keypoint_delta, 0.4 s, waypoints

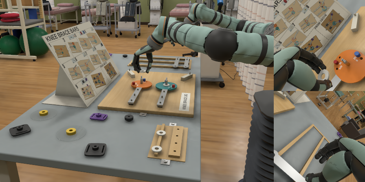R 226 312 1470, 0 100 0, -97 0 22, 34, tips 12 16 104, 18 62 105, 3 63 105. L 21 325 1037, 0 100 0, 93 0 -36, 21, tips 13 -21 104, 20 -54 105, 6 -56 105. Base. Camera 432, 0 37 93, 100 1 0

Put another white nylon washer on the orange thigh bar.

R500500500505500500496500502t500500500i500500500m500500500 L494513550487500507514500498t501490498i500503499m500505498 B500500500
